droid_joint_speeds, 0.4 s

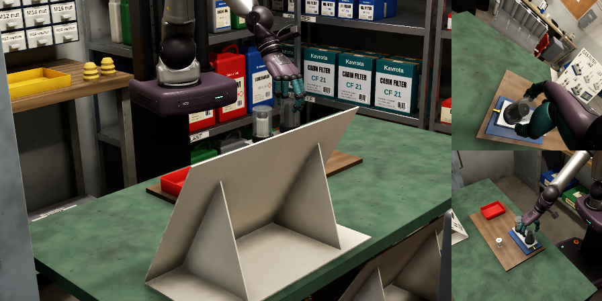R joints 10 16 22 112 -35 21 39, 540 75 135, -1 1 -100, 100 -1 -1, 57, tips 15 11 125, 24 83 126, 7 83 126, -10 40 66, -22 39 59. Torso joints 639. Base. Camera 1927 -962 629, -81 49 -34, 53 85 -3

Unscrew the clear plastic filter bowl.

[-0.72, 0.24, -0.37, -0.35, -0.36, 1.17, 1.90, 0.40, 0.000, 0.000, 0.000, 0.000, 0.000, 0.000, 0.000, 0.000, 0.000, 0.000, 0.000, 0.000, 0.000, 0.000, 0.000, 0.000, 0.000, 0.000, 0.000]
